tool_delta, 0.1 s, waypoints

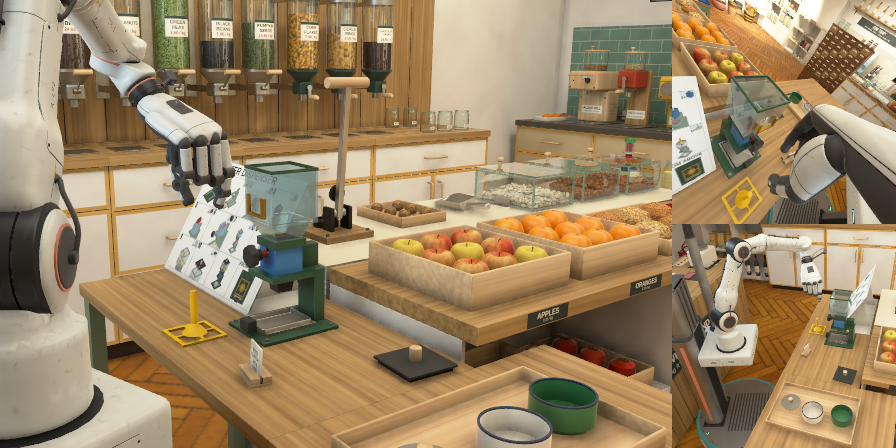R -237 245 1266, 7 100 7, 89 -3 -45, 27, tips 22 32 176, 22 99 178, 9 61 105, -14 57 93, -30 55 84. Base. Camera 515, 0 23 97, 100 -1 0

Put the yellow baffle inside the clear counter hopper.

R487479571503494480503t500498501i500504501m500500500r500500500l500500501 B500500500
